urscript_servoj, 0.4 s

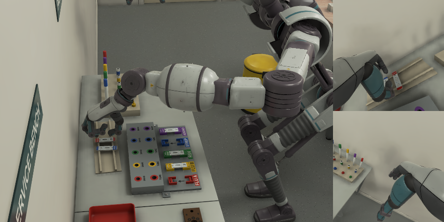R joints 143 52 -74 121 79 -96 66, 659 -160 283, 0 0 -100, 100 0 0, 119, tips 21 -14 152, 30 130 154, 6 130 155. L joints 141 66 -107 91 76 -54 34, 852 472 46, 0 0 -100, -100 -6 0, 15, tips 24 -33 133, 26 -83 135, 9 -54 93. Torso joints 288. Camera 792 1739 1014, -10 -82 -57, -99 11 1
servoj([2.4878, 0.9142, -1.2875, 2.1102, 1.3875, -1.6793, 1.1566]) # right
rq_move(0) # right
set_thumb([0.021, -0.014, 0.152]) # right
set_index([0.030, 0.130, 0.154]) # right
set_middle([0.006, 0.130, 0.155]) # right
servoj([2.4541, 1.1527, -1.8679, 1.5930, 1.3254, -0.9490, 0.6012]) # left
rq_move(223) # left
set_thumb([0.024, -0.033, 0.133]) # left
set_index([0.026, -0.083, 0.135]) # left
set_middle([0.009, -0.054, 0.093]) # left
set_torso([0.288])

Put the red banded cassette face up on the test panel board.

servoj([2.4864, 0.9139, -1.2885, 2.1105, 1.3864, -1.6786, 1.1570]) # right
servoj([2.4537, 1.1539, -1.8720, 1.5774, 1.3874, -0.9174, 0.4891]) # left
rq_move(224) # left
set_thumb([0.024, -0.034, 0.133]) # left
set_index([0.025, -0.083, 0.135]) # left
